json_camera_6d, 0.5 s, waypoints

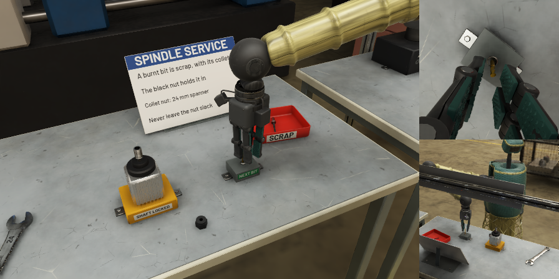R 93 27 800, 5 82 58, 73 -42 54, 22. Base. Camera 568, -5 -81 -58
{"arm": {"position": [0.093, 0.027, 0.800], "rotation": [-0.681, -0.396, 0.616, 0.731, -0.420, 0.538], "gripper": 0.022}, "base": [0.000, 0.000, 0.000]}

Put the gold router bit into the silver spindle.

{"arm": {"position": [0.093, 0.033, 0.804], "rotation": [-0.681, -0.398, 0.615, 0.731, -0.420, 0.538], "gripper": 0.022}, "base": [0.000, 0.000, 0.000]}
